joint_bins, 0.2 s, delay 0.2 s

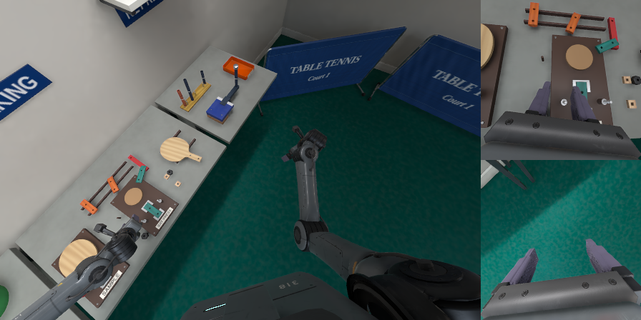R joints 8 -3 16 95 33 -94 109, 473 -355 95, 17 9 -98, 37 -93 -2, 94. L joints -16 79 -41 120 3 -58 -71, 333 456 105, 49 36 -80, 59 -81 0, 41. Torso joints 577. Base. Camera 214 -14 864, 35 -9 -93, -24 -97 0

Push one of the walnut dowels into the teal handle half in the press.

128 128 128 128 128 128 128 255 125 124 123 116 137 141 117 110 128 128 128 128
